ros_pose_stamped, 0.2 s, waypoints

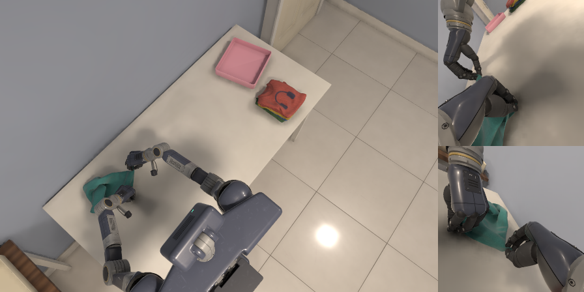R 637 -104 73, 18 18 -97, 67 69 26, 0, tips 16 42 122, 21 56 125, 4 53 124, -12 50 121, -28 53 109. L 545 7 16, 1 -4 -100, -22 97 -4, 0, tips 15 -39 126, 21 -49 125, 4 -50 127, -12 -47 121, -28 -49 109. Base. Camera -78 91 1747, 26 -32 -91, -74 -67 2
right_pose: {position: {x: 0.6370, y: -0.1041, z: 0.0727}, orientation: {x: 0.374, y: 0.918, z: 0.120, w: 0.048}}
right_gripper: {position: 0.0000}
right_thumb: {thumb_x: 0.0157, thumb_y: 0.0420, thumb_z: 0.1224}
right_index: {index_x: 0.0214, index_y: 0.0562, index_z: 0.1250}
right_middle: {middle_x: 0.0042, middle_y: 0.0534, middle_z: 0.1244}
right_ring: {ring_x: -0.0121, ring_y: 0.0505, ring_z: 0.1211}
right_little: {little_x: -0.0280, little_y: 0.0529, little_z: 0.1090}
left_pose: {position: {x: 0.5445, y: 0.0067, z: 0.0165}, orientation: {x: -0.111, y: 0.994, z: -0.019, w: 0.005}}
left_gripper: {position: 0.0000}
left_thumb: {thumb_x: 0.0154, thumb_y: -0.0389, thumb_z: 0.1262}
left_index: {index_x: 0.0211, index_y: -0.0495, index_z: 0.1254}
left_middle: {middle_x: 0.0036, middle_y: -0.0501, middle_z: 0.1266}
left_ring: {ring_x: -0.0121, ring_y: -0.0470, ring_z: 0.1212}
left_little: {little_x: -0.0281, little_y: -0.0492, little_z: 0.1091}
base: {forward: 0.0000, left: 0.0000, turn_left: 0.000}

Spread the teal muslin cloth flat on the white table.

right_pose: {position: {x: 0.6372, y: -0.1040, z: 0.0727}, orientation: {x: 0.374, y: 0.919, z: 0.120, w: 0.048}}
right_thumb: {thumb_x: 0.0165, thumb_y: 0.0478, thumb_z: 0.1204}
right_index: {index_x: 0.0210, index_y: 0.0511, index_z: 0.1232}
right_middle: {middle_x: 0.0042, middle_y: 0.0529, middle_z: 0.1243}
right_ring: {ring_x: -0.0121, ring_y: 0.0504, ring_z: 0.1211}
right_little: {little_x: -0.0280, little_y: 0.0528, little_z: 0.1090}
left_pose: {position: {x: 0.5439, y: 0.0068, z: 0.0148}, orientation: {x: -0.111, y: 0.994, z: -0.019, w: 0.003}}
left_thumb: {thumb_x: 0.0163, thumb_y: -0.0588, thumb_z: 0.1201}
left_index: {index_x: 0.0206, index_y: -0.0420, index_z: 0.1232}
left_middle: {middle_x: 0.0043, middle_y: -0.0438, middle_z: 0.1240}
left_ring: {ring_x: -0.0121, ring_y: -0.0468, ring_z: 0.1211}
left_little: {little_x: -0.0279, little_y: -0.0497, little_z: 0.1091}
base: {forward: 0.0000, left: -0.0001, turn_left: 0.000}
